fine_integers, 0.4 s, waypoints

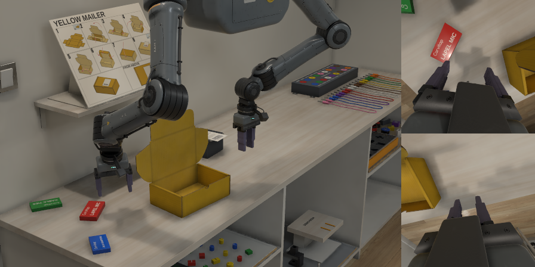R 100 -191 137, 0 1 -100, 1 -100 -1, 35. L 228 303 100, 19 -18 -97, -55 -84 5, 84. Base. Camera -1222 1432 969, 65 -68 -35, -73 -69 -1
9990,-19081,13680,-31362,-210,-20,3502,22778,30349,9994,28811,-8459,3588,8407,0,0,0

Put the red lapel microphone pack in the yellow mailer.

10019,-19097,13662,-31362,-211,-18,3502,29219,35426,7044,26055,-12888,5541,8407,3,-3,0
